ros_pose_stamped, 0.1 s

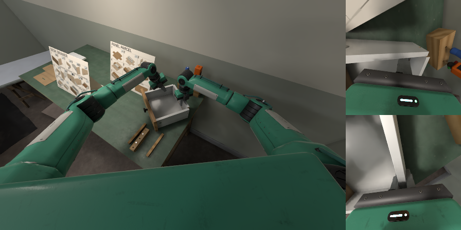R 635 -126 53, -3 1 -100, 31 -95 -2, 15. L 750 -8 84, 12 -39 -91, 28 -87 41, 0. Base. Head -6 55. Camera 128 -8 670, 56 -6 -83, -10 -100 0
right_pose: {position: {x: 0.6354, y: -0.1261, z: 0.0534}, orientation: {x: -0.988, y: -0.157, z: 0.014, w: 0.008}}
right_gripper: {position: 0.0148}
left_pose: {position: {x: 0.7502, y: -0.0079, z: 0.0845}, orientation: {x: 0.966, y: 0.151, z: 0.028, w: 0.206}}
left_gripper: {position: 0.0000}
base: {forward: 0.0000, left: 0.0000, turn_left: 0.000}
head: {pan: -0.098, tilt: 0.968}

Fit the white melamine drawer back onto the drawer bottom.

right_pose: {position: {x: 0.6345, y: -0.1262, z: 0.0491}, orientation: {x: -0.987, y: -0.157, z: 0.017, w: 0.008}}
right_gripper: {position: 0.0000}
left_pose: {position: {x: 0.7515, y: -0.0072, z: 0.0852}, orientation: {x: 0.966, y: 0.151, z: 0.029, w: 0.206}}
base: {forward: 0.0000, left: -0.0001, turn_left: 0.000}
